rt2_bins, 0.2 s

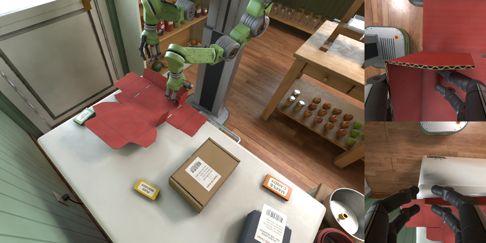R 399 -180 981, 17 0 -99, 1 100 0, 19, tips 19 -17 146, 18 18 146, -18 18 147, -18 -17 147. L 473 67 909, -6 0 -100, 100 1 -6, 36, tips 19 26 146, 18 -26 147, -18 -26 147, -18 25 146. Base. Camera 1011 468 1623, -49 -32 -81, -61 79 5

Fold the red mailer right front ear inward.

0 128 129 114 128 128 129 229 128 131 129 128 125 128 128 124 128 128 133 128 128 128 128 128 128 128 181 128 128 128 128 128 128 128 128 128 128 128 128 128 128 128
